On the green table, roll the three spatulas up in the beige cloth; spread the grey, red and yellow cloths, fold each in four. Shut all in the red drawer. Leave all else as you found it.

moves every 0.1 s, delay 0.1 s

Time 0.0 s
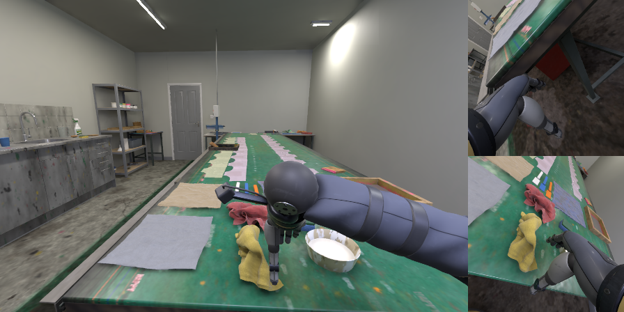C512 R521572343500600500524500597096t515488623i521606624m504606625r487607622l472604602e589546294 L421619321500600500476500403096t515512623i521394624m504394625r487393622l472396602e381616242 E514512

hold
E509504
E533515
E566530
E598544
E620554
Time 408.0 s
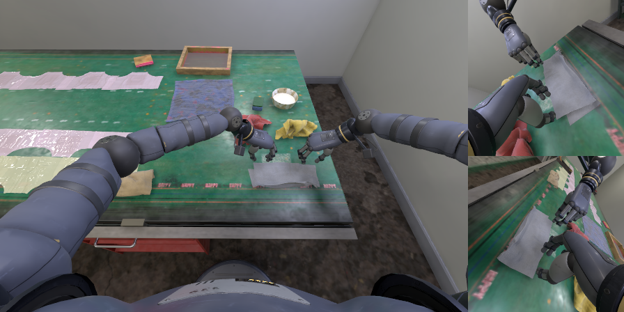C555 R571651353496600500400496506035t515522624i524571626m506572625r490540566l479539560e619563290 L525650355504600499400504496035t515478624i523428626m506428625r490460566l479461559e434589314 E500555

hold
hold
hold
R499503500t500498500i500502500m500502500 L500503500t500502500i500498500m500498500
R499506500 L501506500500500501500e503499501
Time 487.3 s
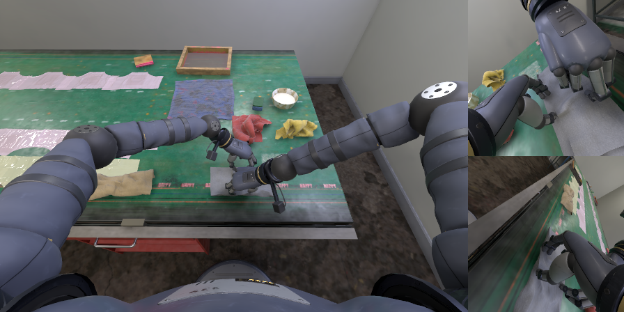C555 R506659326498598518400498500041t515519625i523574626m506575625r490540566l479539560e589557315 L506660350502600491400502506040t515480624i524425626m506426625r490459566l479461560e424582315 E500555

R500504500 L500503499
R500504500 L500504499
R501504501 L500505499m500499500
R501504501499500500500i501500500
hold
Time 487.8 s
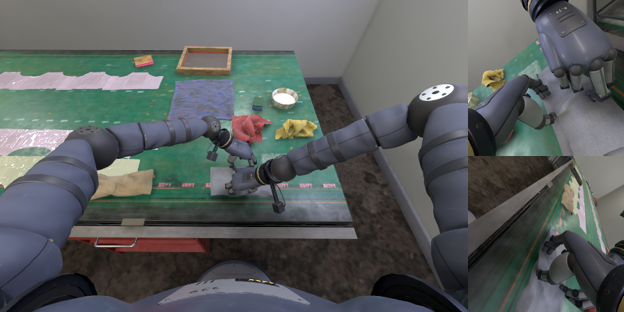C555 R506660326498598518400498500041t514518625i523574625m506575625r490540566l479539560e589558316 L506660350501600491400502506040t515481624i524425626m506426625r490459566l479461560e424582316 E500555

Rt501501500 Lt501500501m500499501
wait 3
Rt501502499
hold
Rt501509500i500492500m500492500 Lt500491500i500509500m500508500
Rt500511500i500488500m500489500 Lt500496499i499503499m500502499
R501505501t500511500m500489500 Lt501486497i499506498m500506498r500500498l500500498
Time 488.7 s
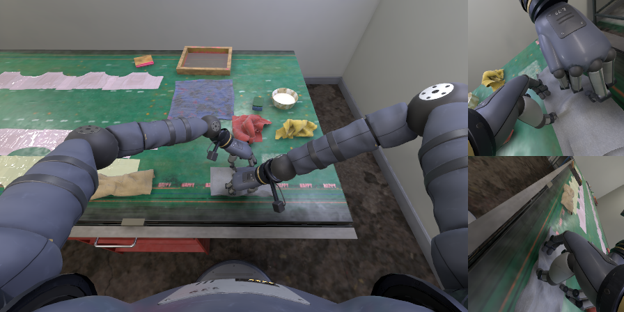C555 R506660326498598518400498500037t515521624i524574625m506573625r490540566l479539560e589558316 L506660350501600491400502506038t515480625i524427626m506427625r490459566l479461560e424582316 E500555

Rt500503500i500495499m500499500 Lt502477494i499509498m500509497r500500497
R504505501500500499500t501511497i499490497m500495498r500500497l500500498 L502504499t502475494i499510498m500510498l501500497
Rt502518494i499486496m499492496 Lt502480495r500500497
Rt502519494m499490497r500500497l501500497 Lt501490497i500505499m500505499r500500497l501499498
Rt501511496m500495498r500500497l501501497 L500503500i500505499r500500497l500500498
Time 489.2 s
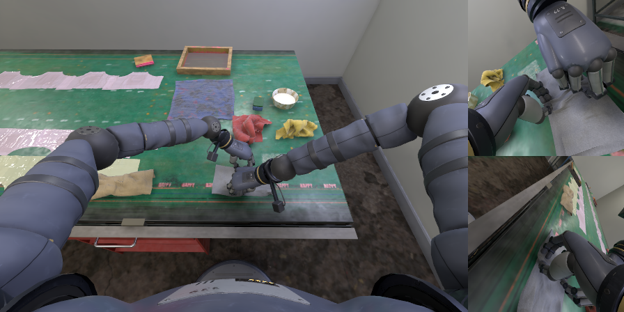C555 R506660326497598517400497500010t516538622i524566625m506560623r490540564l479539558e589558315 L507661350501600491400502506002t517456619i523439623m506440622r490459563l479461557e424583315 E500555

R502504500i499492498m500496499r500500497 L499504500t500496499i500505499m500504499r500500497l500500498
Rt501504499r500500497l500500498 Ll500500498
Rt500503500i499493499m500497500r500500497l500500498 L499505500t500497500i499505500m500503500r500499497l500499498
R503505500t500501500i499494499m500498500l500500498 Lt500499500i499504500m500502500l500499498
Rt500499501m500498500r500501497l500501498 Lt499501501i500503500m500501501l500499498
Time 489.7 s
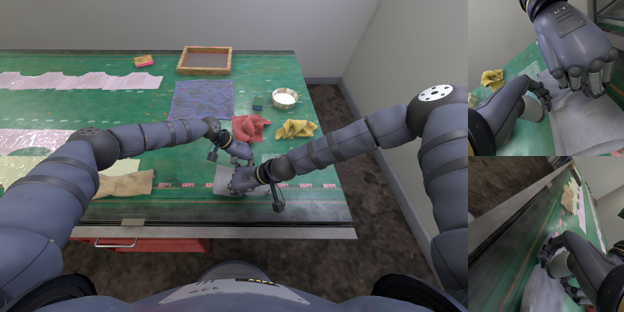C555 R506660326497598518400497500000t516544620i523561624m506557623r490540560l479539554e589558316 L507661350502600491400503506000t517454619i523442623m506443622r490459559l479460553e425583315 E500555

Rt500497501i500496499m500499500l500501498 L498506500t499503502i500501500m500500501r499499498
Rt500496502i500497500m500500501 Lt499505503i500500501m500498502l500499499
Rt500495502i500498500m500501501r499501500l500501500 Lt499506503r499499500
Rr499501502l500500501 Lt499505502r500500502l500500502
Rt500497501r500500503l500500503 L498507500i501499501r500500503l501501503
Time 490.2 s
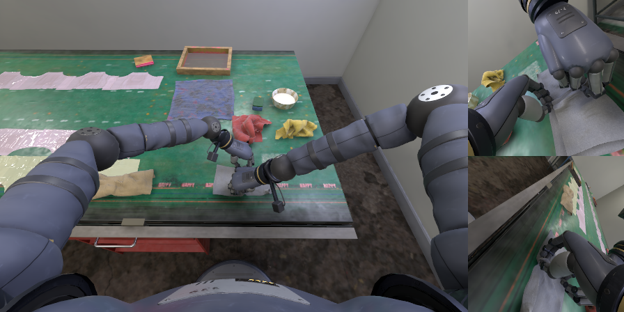C555 R506660326497598518400497500005t516538623i523560625m506557624r490541557l478541552e589558316 L507661350503600491400503506000t516458622i523443624m506444623r490458556l478458551e425583315 E500555

Rr500500503l501499503 Lt499505502r500501504l501502503
Rt500502500i500496500m500499500r500499503l501499503 Lt500501500i500501500m500500501r500501503l501501503
Rt501510497i500493498m500496498r500500501l500500501 Lt500493498i499505499m500503499r500500501l500500501
Rt502517494i499489497m500492497r500501498l500501498 L498506500t501486494i499508497m499507497r500499498l500499499
Rt502516493i499488496m499492496r500500497 Li499508497l500499498
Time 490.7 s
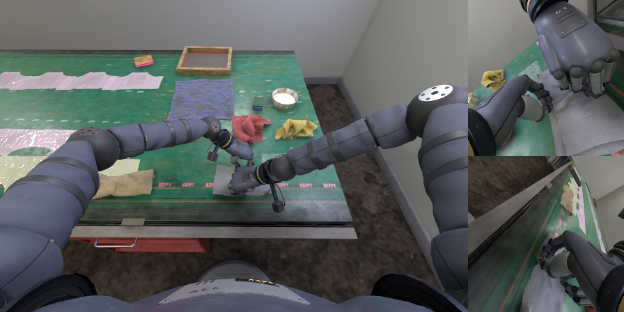C555 R505660326497598518400497500001t516541622i523560625m506556624r490541561l478540556e589558316 L507661350503600491400503506000t516457622i523444624m506445623r490459561l478460555e425583315 E500555

Rm499493497r500501497 Lt501487494i499508497r500499497l500499498
Rm499492497r500501497l500501498 Lm500505498l500499498
Rt502512495 L498506500r500499498l500499498
Rl500501498 Lr500499498
Lt501487495i498508497
hold
